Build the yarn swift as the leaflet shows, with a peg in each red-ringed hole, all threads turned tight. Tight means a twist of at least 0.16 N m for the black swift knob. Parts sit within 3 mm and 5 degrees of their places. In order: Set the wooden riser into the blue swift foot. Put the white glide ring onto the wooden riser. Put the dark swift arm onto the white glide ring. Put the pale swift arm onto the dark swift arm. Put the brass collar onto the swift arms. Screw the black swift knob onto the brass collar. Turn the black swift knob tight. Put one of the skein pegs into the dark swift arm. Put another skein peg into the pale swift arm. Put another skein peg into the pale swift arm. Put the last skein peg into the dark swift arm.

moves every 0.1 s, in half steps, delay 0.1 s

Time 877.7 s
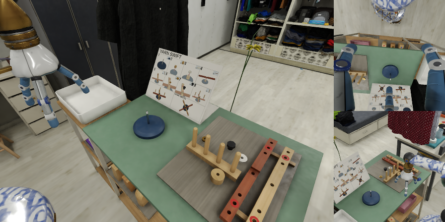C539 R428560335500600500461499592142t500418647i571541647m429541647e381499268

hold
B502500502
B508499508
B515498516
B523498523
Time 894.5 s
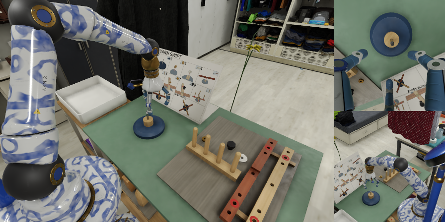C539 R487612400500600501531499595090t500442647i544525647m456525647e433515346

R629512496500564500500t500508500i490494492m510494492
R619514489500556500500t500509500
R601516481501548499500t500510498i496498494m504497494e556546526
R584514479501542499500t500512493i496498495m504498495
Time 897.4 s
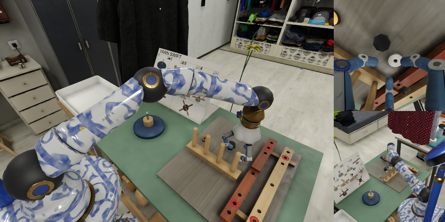C539 R569635351500600500585500448051t500466634i529517634m471517634e490556344

R516536498t500501500i499500500m501499500
R510546498500502500500t500502499i497499499m503498499
R507540498t500499500i501501499m499501499
R503526500
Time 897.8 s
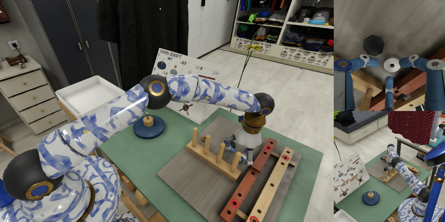C539 R571642350500600500584500446046t500469634i526515634m473515634e493561343

R500512500t500499499
hold
Ri501500500
hold
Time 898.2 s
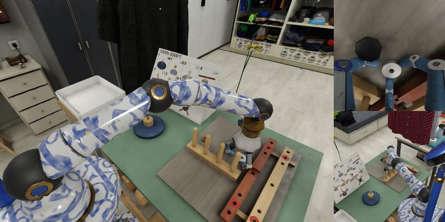C539 R572646350500600500584500446047t500468633i527516632m473516632e493563343

Rt500502500i498499500m502498500
Rt500504500i496498500m504497500
Rt500504500
Ri496498500m504498500
Rt500506500i496498500m504498500
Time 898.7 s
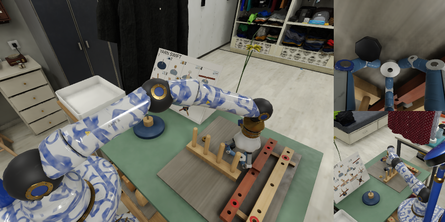C539 R572646350500600500584500446040t500472633i524514632m476514632e493563343

Ri496498500m504498500
Rt500500499i500499500m501500500
Rt500500499i497498498m503498498
Rt500503497i494496496m506496496
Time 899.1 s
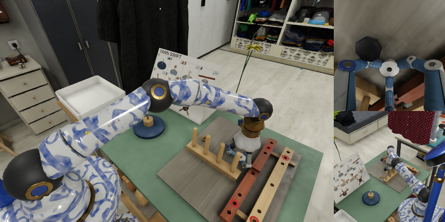C539 R572645350500600500584500446036t500474633i522513633m478513633e493563343

Rt500505498i492496496m507496496
Rt500505498
Ri494497497
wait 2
R500486500
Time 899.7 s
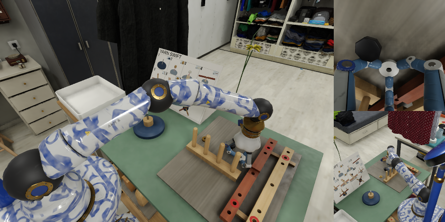C539 R572646350500600500584500446034t500474632i521512632m479512632e493563343

R500470500
R493454504
R485444513500494500500
R463444536500482500500e461458529
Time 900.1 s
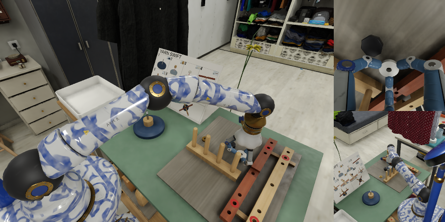C539 R571640350500600500584500446034t500474632i521512632m479512632e492559343

R437450556499470501500
R418454574499464501500
R408456578499462501500
R401460577499464501500
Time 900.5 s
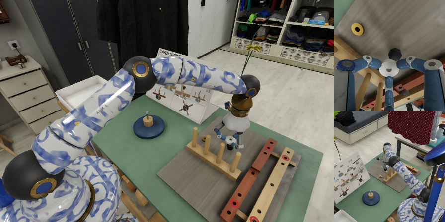C539 R557628364500600500594500467034t500474632i521512632m479512632e476545353

R397466576499466501500e413450530
R401470566499468501500e420458523
R408474556500470503500e428462514
R416476547500472503500
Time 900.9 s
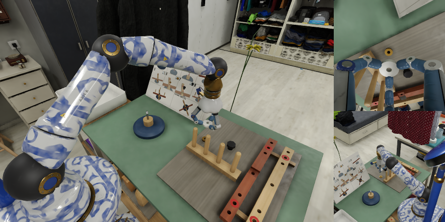C539 R538621377501600500599499489034t500474632i521512632m479512632e462536357

R416478541499474501500
R405478542499472501500
R392478543499470501500
R382478542499466501500
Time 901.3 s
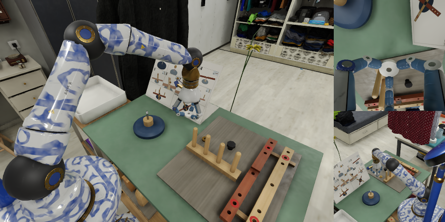C539 R516616388500600500599500512034t500474632i521512632m479512632e443525356

R379478536499464501500
R379482531499464504500e432466473
R385488525499464504500e439472472
R404494519499466501500e453478474
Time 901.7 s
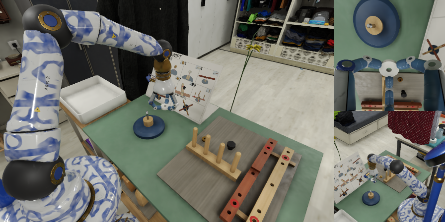C539 R493612395500600500594500535034t500474632i521512632m479512632e431519351

R425498511499472501500
R451504508499480501500
R472508506499488501500
R489508503500494503500
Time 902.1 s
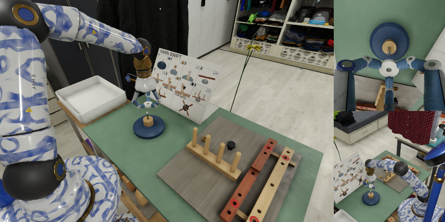C539 R476612398500600499584501554034t500474632i521512632m479512632e423515346

hold
hold
R500498500500500500500
R500500500
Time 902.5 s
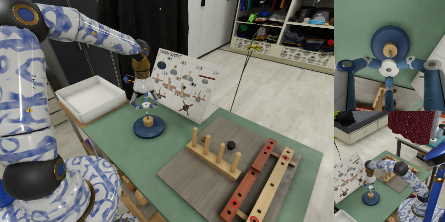C539 R474613398499600499583501556034t500474632i521512632m479512632e423515347

R499512501
R499524501
R499532504
R499536504
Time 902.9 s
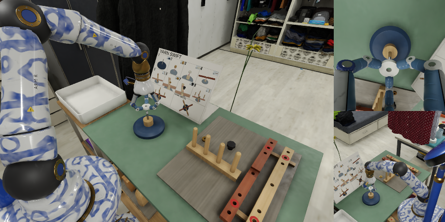C539 R474616398499600499583502556034t500474632i521512632m479512632e423516348

R499532501
R500526500
R500524500
R501528499
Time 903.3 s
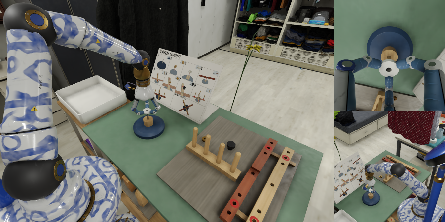C539 R474623399499600499583502556034t500474632i521512632m479512632e424518351

R500538500
R500544500
R500538500
R500524500
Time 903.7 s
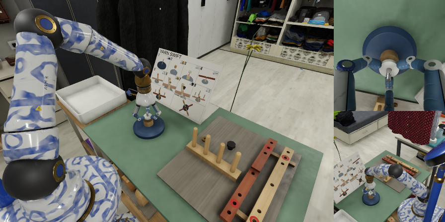C539 R474632399499600499583502556034t500474632i521512632m479512632e425522355

hold
R501502499
hold
hold
Ri495497498
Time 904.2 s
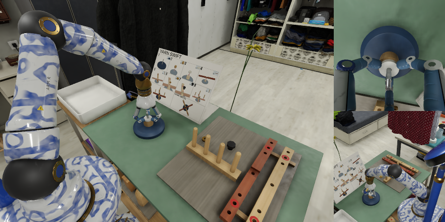C539 R474633399499600499583501556034t500474632i521512632m479512632e426523356

Rt500498504i500500504m500500504
Rt500483513i517510515m483510515
Rt500461516i538522517m463522517
Rt500449511i548528511m453528511
Rt500461503m466520501
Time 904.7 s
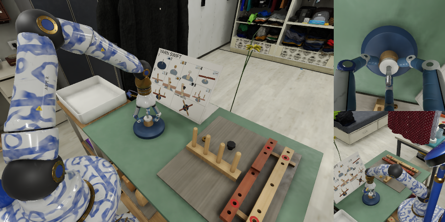C539 R474631398499600500583501556072t500448648i525514641m455526649e426521354

R497522506t500480498i543526505
Rt500493498i523513495m493504498
Ri507504498
R499494499t500503500i500500499m502499500
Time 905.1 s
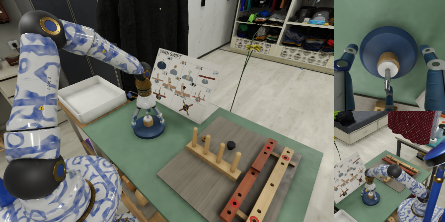C539 R474634399499600499583501556142t500419647i569540647m430541647e426523356

R500484500t500509500i493496500m507496500
R500468500t500514500i490494500m510494500e488488489
R500440500i491495499m509495499e485480478
R500420500t500507499i491495499m509495499
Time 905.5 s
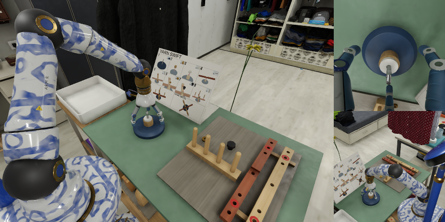C539 R474630399499600499583501556130t500428647i564537647m436537647e425521354

R508420494500498500500t500504500i490495500m509494500
R521428490500492500500t500504500i489494500m510494500
R549444475500474500500t500505500i489494500m511494500
R578456456500456500500t500507500i490494500m510494500
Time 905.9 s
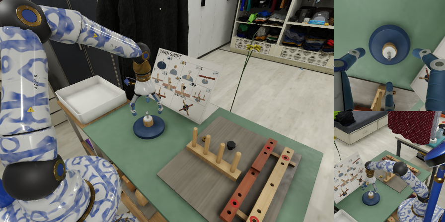C539 R477612397499600500580500561104t500437647i550529647m449529647e426514345

R601466444499446501500t500508500i490494500m510494500
R612474438499446501500t500508500i490494500m510494500e561500492
R619480437500448500500t500508500i490494500m510494500e562506496
R619484434500448500500t500509500i495497500m509495500e566510494
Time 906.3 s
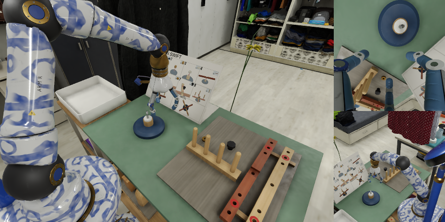C539 R496606387499600499555501584083t500445647i540523647m460523647e436513342

R619488434500448500500t500509500i496497500m504498500e572516494
R618492435501450499500t500512500i496498500m503498500e575522494
R612498438501454499500t500501500i498499500
R609502441500456497500t500503499i493496498m507496498
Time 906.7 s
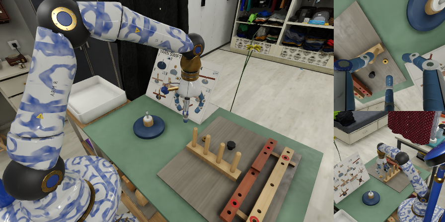C539 R522603373499600500519501598065t500456647i534519647m467519647e451516341

R612506438500454497500t500503500i499499500m501500500
R616510437501452499500t500505500
R618518435501450499500t500505500i502501501
R616526437501450499500t500502500i498499500m502499500
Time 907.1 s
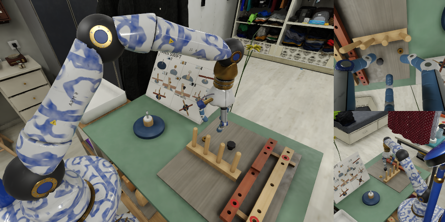C539 R546604359499600500484500599057t500460647i531517646m470518646e470525338

R613536440501448499500t500502500i501501500m499500500
R608546443501450499500
R588552454501456496500i501501500
R566556466501462496500
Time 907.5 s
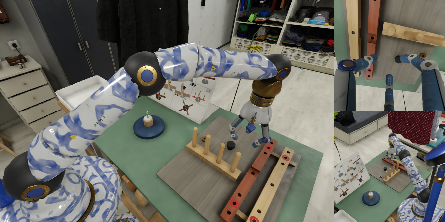C539 R573613344498600499445500584057t500463647i531518647m469518647e496548327

R545558479501470499500
R532560487501476499500
R517548494
R506530500500496497500
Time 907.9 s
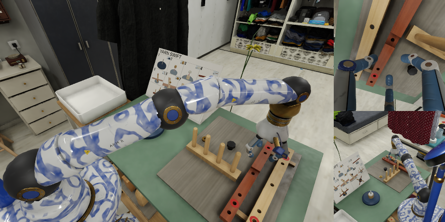C539 R582625339499600500429499570057t500464647i532518647m468518647e503561322

R501514501
R501506501
hold
hold
